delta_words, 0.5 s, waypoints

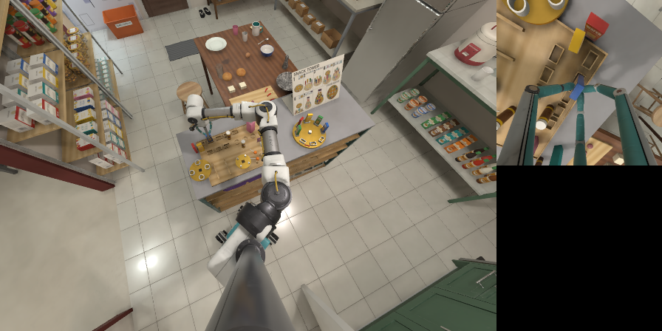R -271 958 600, 0 100 0, -41 0 91, 11, tips 0 -17 199, 6 7 197, -6 7 197. Base. Head -50 68. Camera 1040, 0 93 37, 100 0 0

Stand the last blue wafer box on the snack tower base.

R right 2 up 19 tipaway 0 close 11t500512496i496490497m504490497 B500500500 E500500
